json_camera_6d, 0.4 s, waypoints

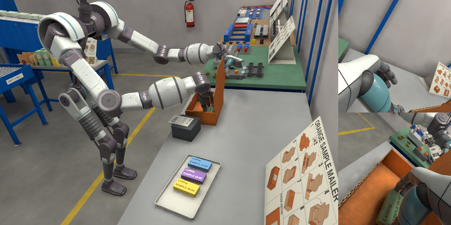R 224 -15 1415, 24 86 46, 33 -51 79, 88, tips 21 4 153, 30 112 155, 6 112 154. L 388 -222 1466, -24 82 -52, -95 -8 30, 57, tips 21 -19 153, 30 -96 155, 5 -97 154. Base. Camera 1565, -10 -85 -51
{"right": {"position": [0.224, -0.015, 1.415], "rotation": [-0.914, 0.035, 0.405, 0.331, -0.514, 0.791], "gripper": 0.088, "thumb": [0.021, 0.004, 0.153], "index": [0.030, 0.112, 0.155], "middle": [0.006, 0.112, 0.154]}, "left": {"position": [0.388, -0.222, 1.466], "rotation": [-0.200, -0.568, -0.798, -0.951, -0.085, 0.299], "gripper": 0.057, "thumb": [0.021, -0.019, 0.153], "index": [0.030, -0.096, 0.155], "middle": [0.005, -0.097, 0.154]}, "base": [0.000, 0.000, 0.000]}

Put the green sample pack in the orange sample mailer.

{"right": {"position": [0.224, -0.008, 1.418], "rotation": [-0.912, 0.040, 0.409, 0.332, -0.514, 0.791], "gripper": 0.073, "thumb": [0.022, 0.022, 0.154], "index": [0.029, 0.100, 0.155], "middle": [0.006, 0.106, 0.154]}, "left": {"position": [0.388, -0.223, 1.466], "rotation": [-0.201, -0.569, -0.797, -0.950, -0.084, 0.299], "gripper": 0.057, "thumb": [0.021, -0.019, 0.153], "index": [0.030, -0.096, 0.155], "middle": [0.005, -0.097, 0.155]}, "base": [0.000, 0.000, 0.000]}
